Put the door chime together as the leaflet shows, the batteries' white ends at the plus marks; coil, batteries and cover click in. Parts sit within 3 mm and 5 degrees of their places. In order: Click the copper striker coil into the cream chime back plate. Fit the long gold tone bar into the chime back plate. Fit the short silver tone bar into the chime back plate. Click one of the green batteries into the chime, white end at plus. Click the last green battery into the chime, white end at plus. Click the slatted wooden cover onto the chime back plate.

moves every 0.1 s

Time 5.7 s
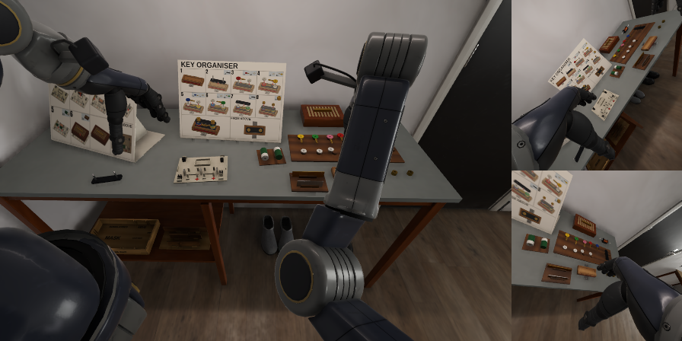C544 R552579356500600500543500590096t515488623i521606624m504606625r487607622l472604602e522582282 L446563342500600500458500409096t515512623i521394624m504394625r487393622l472396602e387563286 E525543

R501499498 L501499498
hold
Ri501500500r500489501l500498501
R500499499i502500500m501500500r500458494l502476507 L500499499
Rm502500500r502436467l506446496
Rm502500500r503448447l507438468
Ri501500500r502477454l504461454
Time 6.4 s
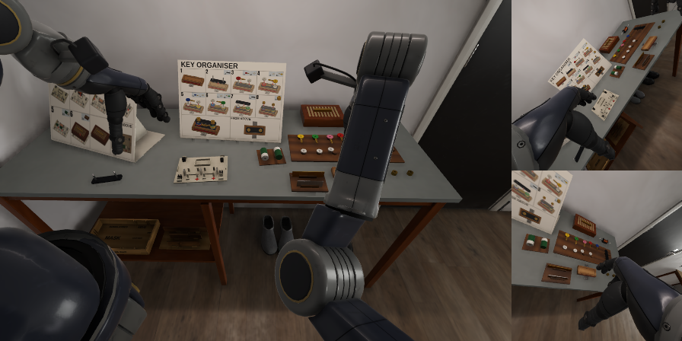C544 R552579356500600500543500590096t515488623i523606624m506606625r489543592l477551599e522581282 L446563342500600500457500410096t515512623i521394624m504394625r487393622l472396602e387563286 E525543

Rr501496475l502488462
Rr500500493l500501483
Rr500500498
R501499499r500500498
R502496500502500500500l501500499
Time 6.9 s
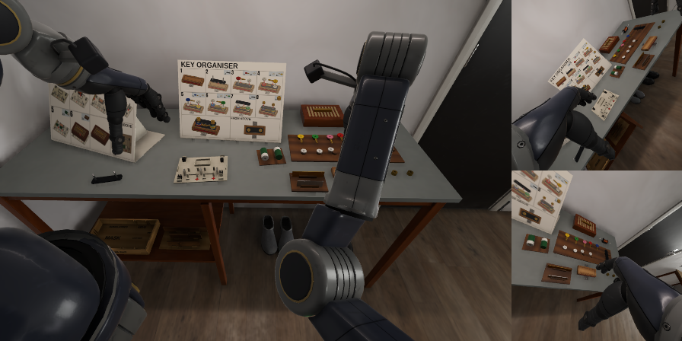C544 R552579356500600500543500590096t515488623i524605624m506606625r490540567l478539561e522581282 L446563342500600500457500410096t515512623i521394624m504394625r487393622l472396602e387563286 E525543

R505489502504501501500e508499504
R507482504506501501500e513499506
R509476505509501501500e516499507
R511470506511501501500e519497508
R512466506512501501500e524496509
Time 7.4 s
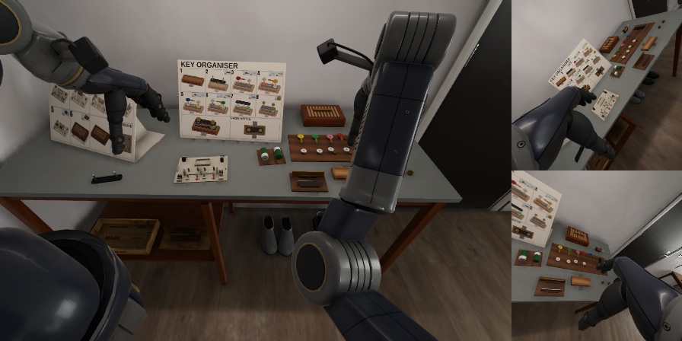C544 R556568360499599513544488589096t515488623i524605624m506606625r490540566l479539560e529580285 L446563342500600500457500410096t515512623i521394624m504394625r487393622l472396602e387563286 E525543

R512462506513500501500e529495510
R511459504514499501500e534494510
R510459502514498500500e537495508
R508461500513497499500e540494506
R505465499511497498500e544493504
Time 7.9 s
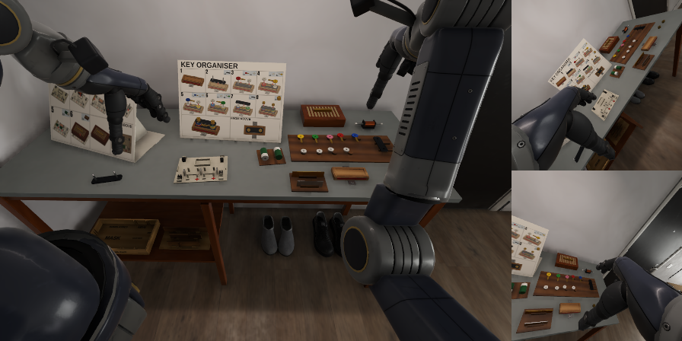C544 R562546364499593538542466584096t515488623i524605624m506606625r490540566l479539560e548577290 L446563342500600500457500410096t515512623i521394624m504394625r487393622l472396602e387564286 E525543

R503471497509496497500e545493501
R502480496506495497500e546491498
R501490495504495497500e549491494
R501501494500495496500e549492490
R502511494496495497500e547490487
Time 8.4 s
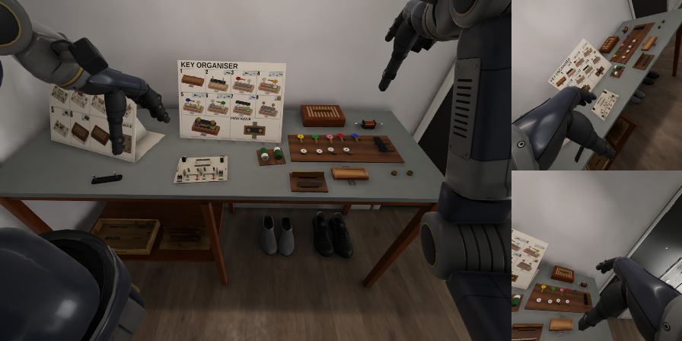C544 R562538362502589546532456584096t515488623i524605624m506606625r490540566l479539560e574573288 L446563342500600500457500410096t515512623i521394624m504394625r487393622l472396602e387564286 E525543

R505521493493496498500e545490484
R509530492491498498500e543489481
R512536489489499499500e541489478
R516540487487501501500e535490478
R519543485485502502500e532490477
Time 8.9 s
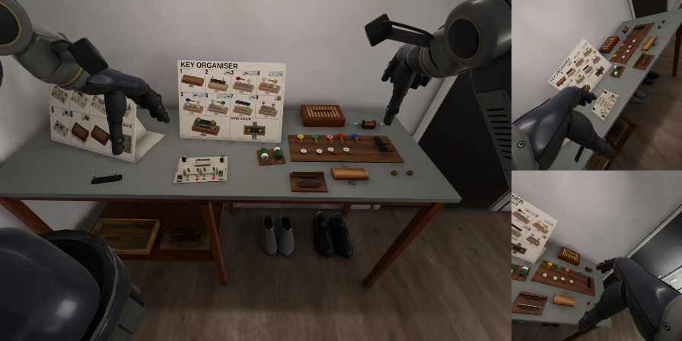C544 R568556357504596528529472591096t515488623i524605624m506606625r490540566l479539560e598567277 L446563342500600500457500410096t515512623i521394624m504394625r487393622l472396602e387564286 E525543

R520542482485503503500e528491477
R521539481486505503500e523492479
R519536481487505503500e520492480
R517533481488504503500e517493482
R515525483490504503500e513495485
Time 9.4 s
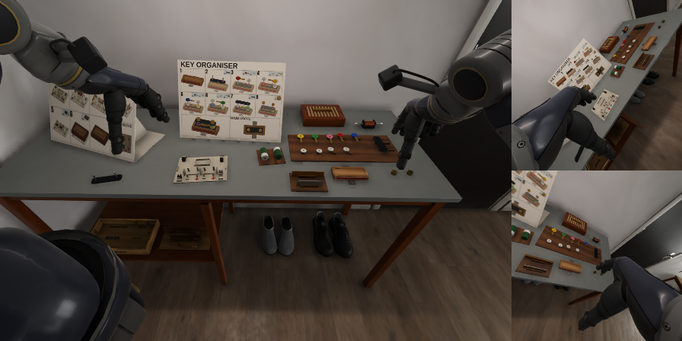C544 R578577347500600502537498593096t515488623i524605624m506606625r490540566l479539560e610562265 L445563343500600500457500409096t515512623i521394624m504394625r487393622l472396602e387564286 E525543

R512519485492504503500e509497490
R508513489495503502500e506498491
R505507494497502501500e502498497
Re500499500
hold
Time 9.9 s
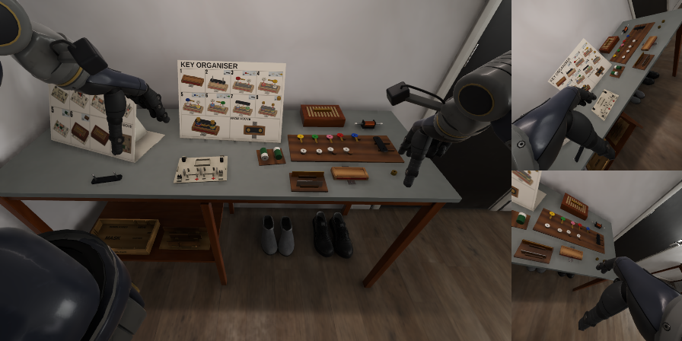C544 R582584342497600493542508591096t515488623i524605624m506606625r490540566l479539560e613561261 L445563343500600500457500409096t515512623i521394624m504394625r487393622l472396602e387564286 E525543

hold
hold
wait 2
R501499497
hold
hold
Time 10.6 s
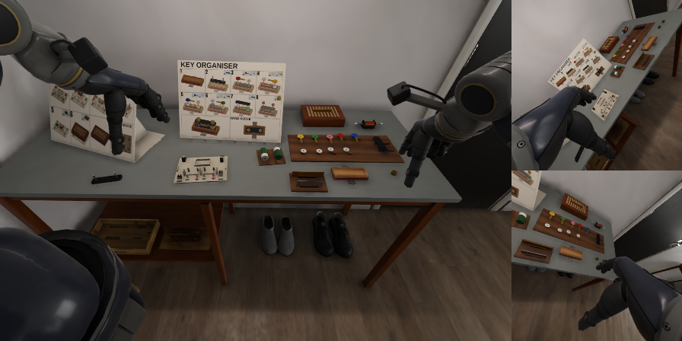C544 R582584342497600493542507591096t515488623i524605624m506606625r490540566l479539560e614561261 L445563343500600500457500410096t515512623i521394624m504394625r487393622l472396602e387564286 E525543

hold
B501500501
B506497510
B514493525
B524490540
B532487552
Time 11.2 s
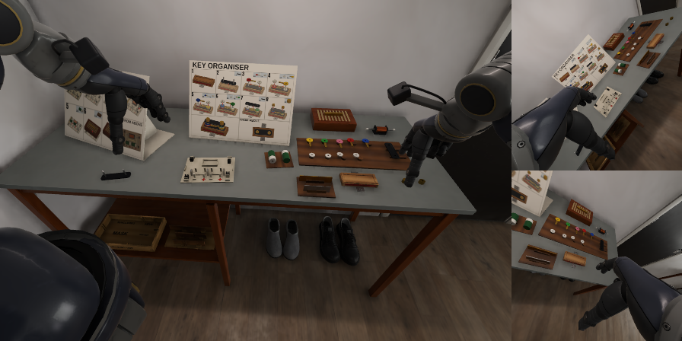C543 R582584342497600494542507591096t515488623i524605624m506606625r490540566l479539560e614561262 L446563343500600500457500410096t515512623i521394624m504394625r487393622l472396602e388564287 E525543

B537485561
B539484566
B539484566
B537485562
B532488553
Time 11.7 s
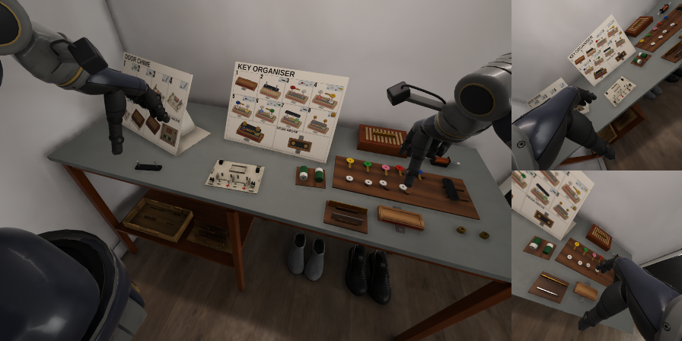C544 R582584342497600493542508591096t515488623i524605624m506606625r490540566l479539560e613561261 L445563343500600500457500409096t515512623i521394624m504394625r487393622l472396602e387564286 E525543

B524490541
B515493526
B506497512
B504496510
B509489522
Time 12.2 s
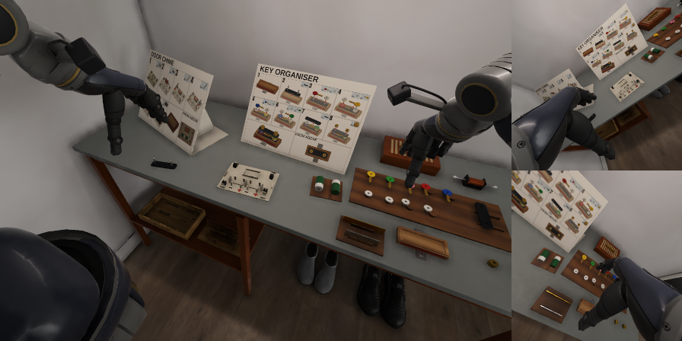C544 R582584341497600493542507591096t515488623i524605624m506606625r490540566l479539560e614561261 L445563342500600500457500410096t515512623i521394624m504394625r487393622l472396602e387564285 E525543

B517481539
B524475552
B529471560
B531469565
B530469566
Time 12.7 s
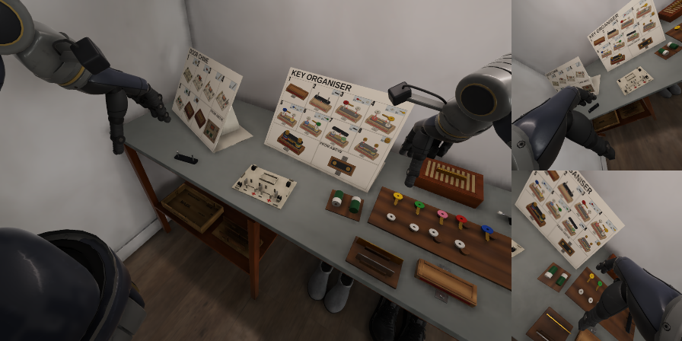C544 R582584342497600493542508591096t515488623i524605624m506606625r490540566l479539560e613561261 L446563343500600500457500410096t515512623i521394624m504394625r487393622l472396602e386563286 E525543

B528471562
B524475554
B519481541
B512488526
B505494512
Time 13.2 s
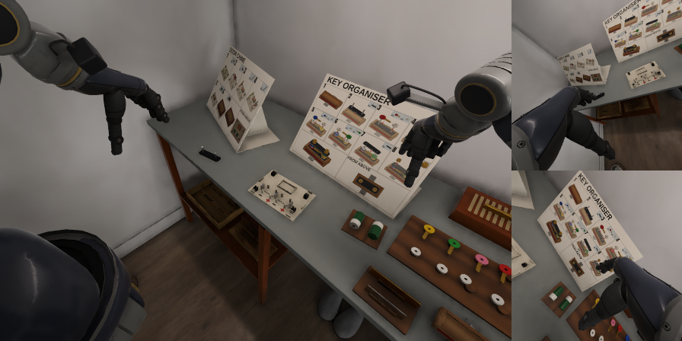C544 R581584342497600493542508591096t515488623i524605624m506606625r490540566l479539560e612561260 L445563342500600500457500409096t515512623i521394624m504394625r487393622l472396602e386564285 E525543

B502494510
B504487522
B508477538
B512469551
B515464560
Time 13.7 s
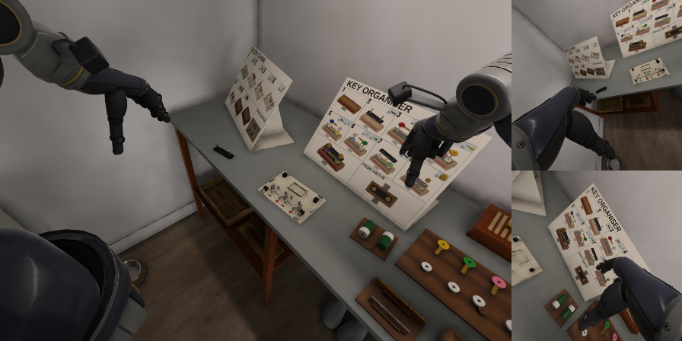C543 R583584342497600493542507591096t515488623i524605624m506606625r490540566l479539560e615561261 L446563343500600500457500410096t515512623i521394624m504394625r487393622l472396602e388563286 E525543

B516461565
B516461566
B515463564
B513468556
B510474545
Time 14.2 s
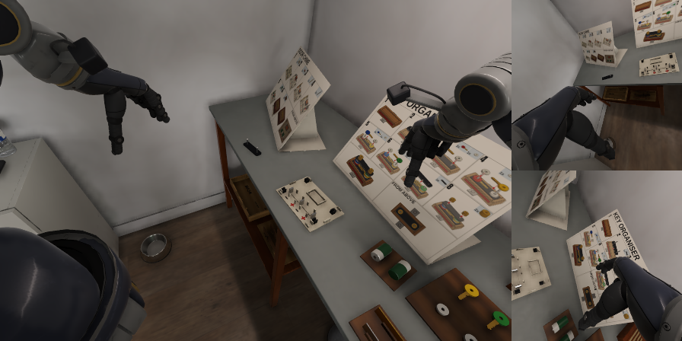C543 R582584342497600493542508591096t515488623i524605624m506606625r490540566l479539560e613561261 L445563343500600500457500409096t515512623i521394624m504394625r487393622l472396602e387564286 E525543

B507482531
B503491515
hold
hold
hold
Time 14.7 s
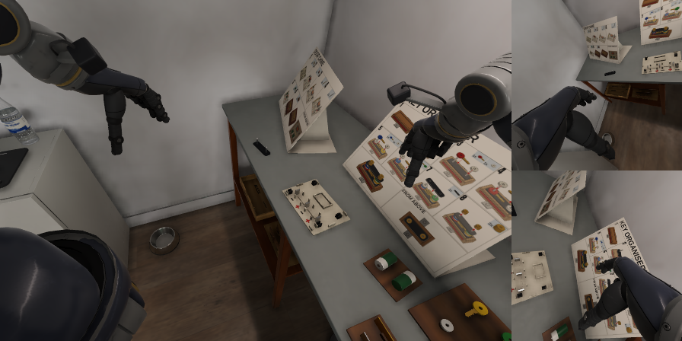C544 R582584342497600493542507591096t515488623i524605624m506606625r490540566l479539560e614561261 L445563342500600500457500410096t515512623i521394624m504394625r487393622l472396602e387564286 E525543

hold
hold
hold
hold
hold
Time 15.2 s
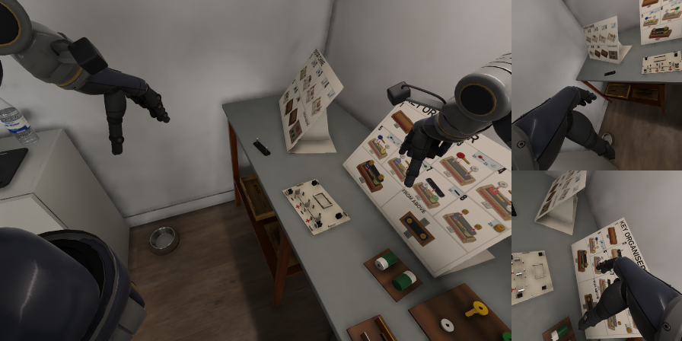C544 R582584342497600493542508591096t515488623i524605624m506606625r490540566l479539560e613561261 L445563343500600500457500410096t515512623i521394624m504394625r487393622l472396602e387564286 E525543

E496500
E479502
E450505
E416509
E387512
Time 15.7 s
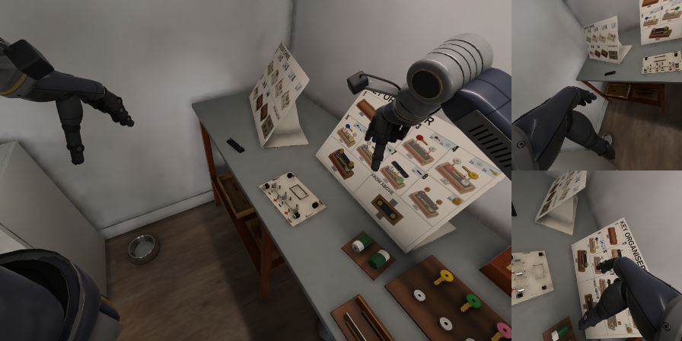C545 R560584355498600493525507597096t515488623i524605624m506606625r490540566l479539560e606561281 L426563331500600500474500403096t515512623i521394624m504394625r487393622l472396602e378563265 E515544

E369514
E363515
E371514
E391512
E423508
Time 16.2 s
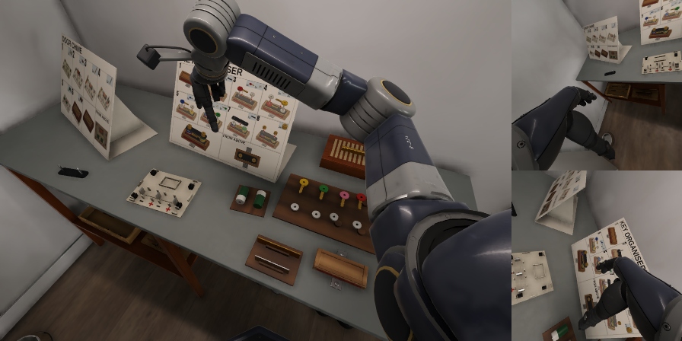C549 R464582364503600493456507590096t515488623i524605624m506606625r490540566l479539560e547559338 L377561259500600500543500410096t515512623i521394624m504394625r487393622l472396602e384562178 E475549

hold
hold
hold
hold
hold
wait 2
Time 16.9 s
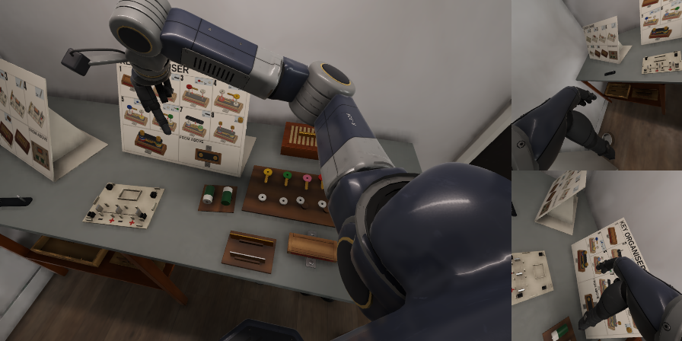C550 R444582358504600494444507582096t515488623i524605624m506606625r490540566l479539560e530559344 L374561241500600500556500417096t515512623i521394624m504394625r487393622l472396602e393561162 E466550

R516503501500498500500t500506501i500490501m500493500
R533507503500495500500t500512501i500485501m500488500
R547510505500493501500t500511501i500486500m500488500
R554512505500493500500t500513500i500491500m500488500e554520494
R557513505500492500500t500505500m500495500e553518489
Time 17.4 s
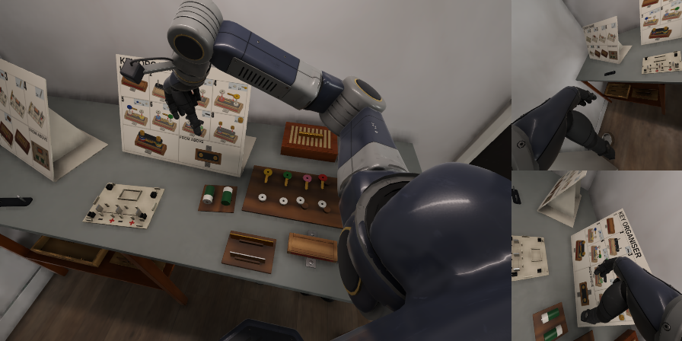C550 R463587360504600495436507577075t515501624i524589625m506593625r490540566l479539560e549567343 L374561241500600500556500417096t515512623i521394624m504394625r487393622l472396602e393562162 E466550

R556513505500491500500t500506500m500495500e552521484
R556513505500492500500t500504500i500498500m500499500e551524478
R556512505500492500500t500512500i500494500m500495500r500500498l500500498e546523474
R557513505499492500500t500503500i500499500m500498500r500501500l500500499e541522471
R557514506499492499500t500499500i500501500r500500501e539521468
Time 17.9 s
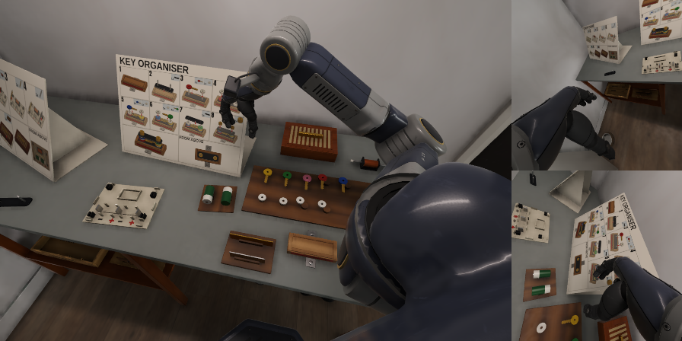C550 R494594363505600496425506566058t515512624i524583626m506587625r490540565l479539559e577579329 L374561241500600500556500417096t515512623i521394624m504394625r487393622l472396602e392561162 E466550

R556513505500491499500t500495500r500500501l500500501
R556513505500491500500i500502500
R556513505500492500500
R556513505500492500500e520512469
R556513506500492500500e517508472
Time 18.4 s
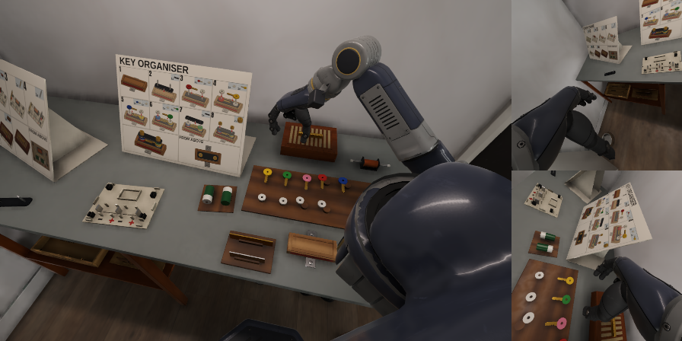C550 R525601366505600497415506553064t515507624i524587626m506587625r490540566l479539560e592590311 L374561241500600500556500417096t515512623i521394624m504394625r487393622l472396602e392561162 E466550

R556513505500492499500e513507476
R556513505500491499500e510504480
R556512505500491500500e509501483
R556513505500492500500e508498487
R556513505500492499500
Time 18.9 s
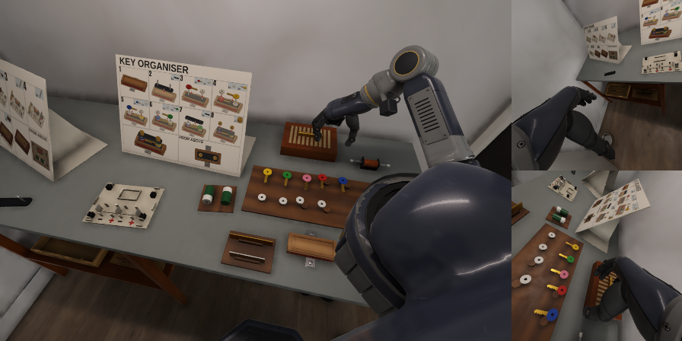C550 R557609370505600497408506538065t515507624i524587626m506587625r490540566l479539560e598592299 L374561241500600500556500417096t515512623i521394624m504394625r487393622l472396602e392561162 E466550

R556512505500492499500
R556512505501492500500
R554513505501492500500
R549514504500492499500e504484506
R533515503500493499500
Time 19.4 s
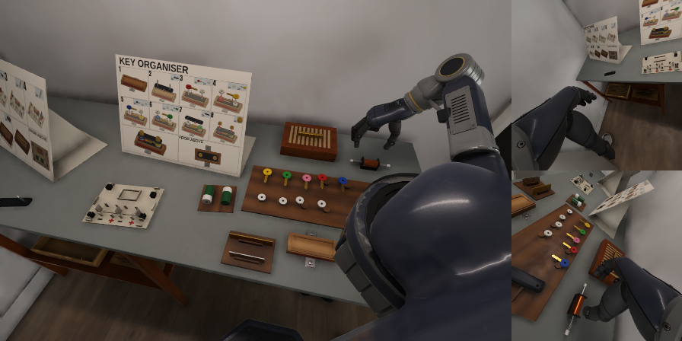C550 R586617373505600498403505524065t515507624i524587626m506587625r490540566l479539560e600586300 L374561241500600500556500417096t515512623i521394624m504394625r487393622l472396602e392561162 E466550

R516516501501495499500
R505511500
hold
hold
hold
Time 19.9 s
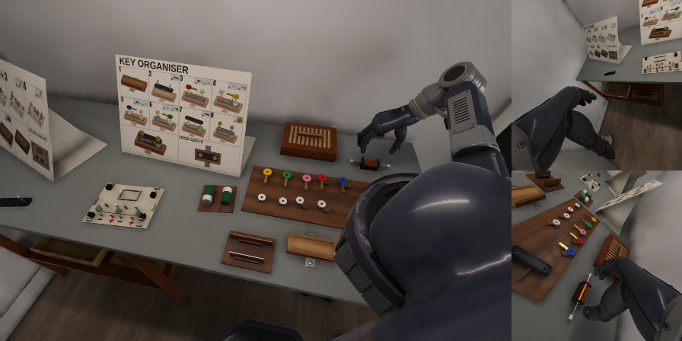C550 R591621373506600499402506520065t515507624i524587626m506587625r490540566l479539560e600586301 L374561241500600500556500417096t515512623i521394624m504394625r487393622l472396602e392561162 E466550

hold
hold
R500500498
R499499498
hold
R500499499
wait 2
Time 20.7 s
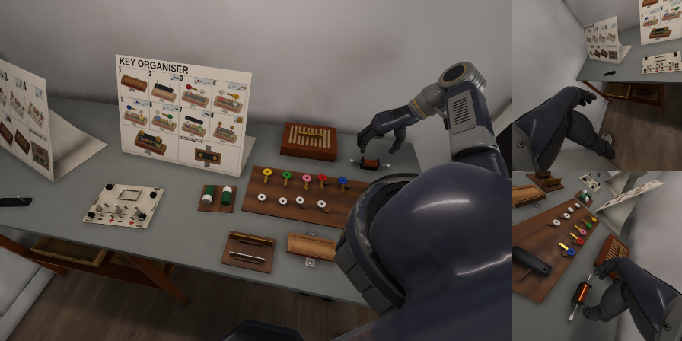C550 R590621373506600499402506520065t515507624i524587626m506587625r490540566l479539560e600586300 L374561241500600500556500417096t515512623i521394624m504394625r487393622l472396602e392561162 E466550

R501508499
R501517498499500500500
R501521498
R501521499
R501518499
